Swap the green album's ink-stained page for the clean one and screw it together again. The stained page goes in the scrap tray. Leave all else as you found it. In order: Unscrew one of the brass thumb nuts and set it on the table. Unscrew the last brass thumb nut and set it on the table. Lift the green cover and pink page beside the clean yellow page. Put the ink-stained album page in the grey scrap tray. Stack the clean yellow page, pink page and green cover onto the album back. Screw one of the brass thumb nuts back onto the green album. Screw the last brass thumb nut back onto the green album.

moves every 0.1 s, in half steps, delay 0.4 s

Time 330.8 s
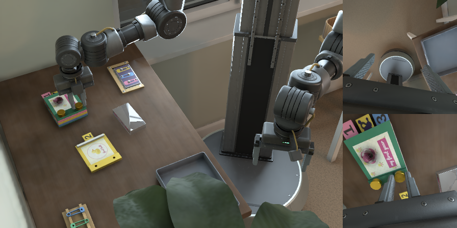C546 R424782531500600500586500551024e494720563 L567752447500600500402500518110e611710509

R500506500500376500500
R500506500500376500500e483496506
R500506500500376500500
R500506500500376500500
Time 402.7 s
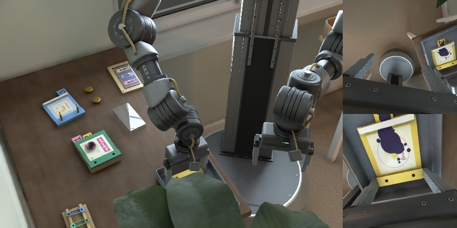C546 R509791469500600500410500455099e474695513 L567752447500600500402500518110e611710509

R500500500500502500510
R500500500500502500508
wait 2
R500494500
R500484500
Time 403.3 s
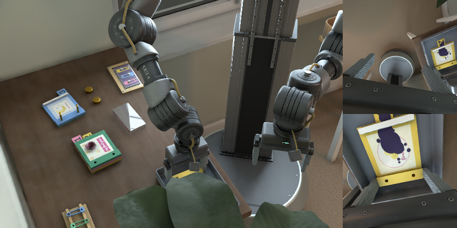C546 R509792469500600500410500456102e474695514 L567752447500600500402500518110e611710509

R499466498500498500500
R496446500500494500500
R488438503500480500500
R473442506501458502500
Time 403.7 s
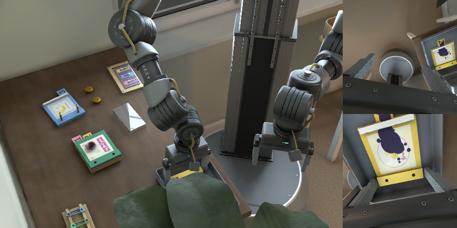C546 R509791470500600500410500456107e474695514 L567752447500600500402500518110e611710509

R456458509501432502503
R444478512502412499500
R435492513502400499500
R430500514500394500500
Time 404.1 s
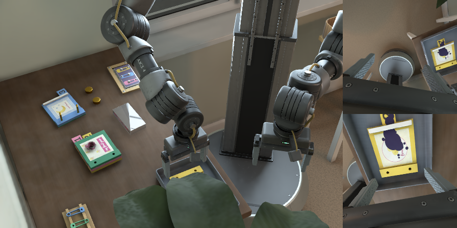C546 R508781470500600499414500448107e469693513 L567752447500600500402500518110e611710509

R431500515500392500500e448460507
R431502515500392500500e449460506
R431500515500394500500
R431502515500394500500
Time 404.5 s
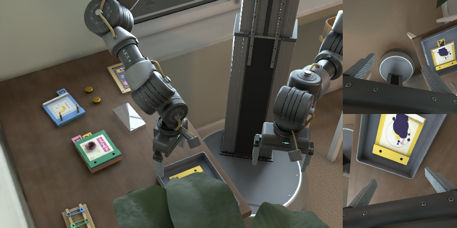C546 R496777472500600500458500409110e459686514 L567752447500600500402500518110e611710509

R430500514500392500500
R430502514500392500500
R430502514500392500500
R431502515500392500500
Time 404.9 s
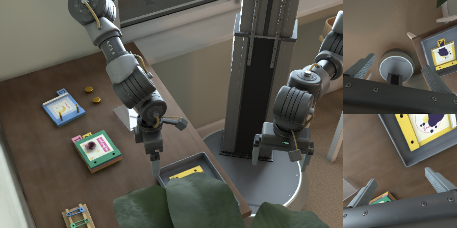C546 R483777475500600500529500404110e449679515 L567752447500600500402500518110e611711509

R431500515500392500500
R433500514498394501500
R433502514500394500500e477466505
R437502512500400500500e482466502
